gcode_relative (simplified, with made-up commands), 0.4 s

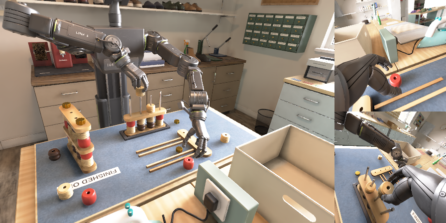R 431 -27 235, -11 21 -97, 86 50 1, 31, tips 12 16 104, 20 59 105, 5 59 105, -8 36 47, -18 35 42. L 720 43 81, 1 -49 -87, -100 -5 1, 57, tips 12 -5 104, 20 -74 106, 5 -74 105, -9 -34 55, -18 -33 50. Base. Camera 1161 -347 526, -75 48 -45, 51 86 5

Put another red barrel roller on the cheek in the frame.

T1 G91 G1 X0.0 Y0.0 Z0.0 A0.0 B0.0 C0.0 S16.1
T2 G91 G1 X3.9 Y-0.5 Z-1.2 A-0.1 B0.0 C1.3 S57.0
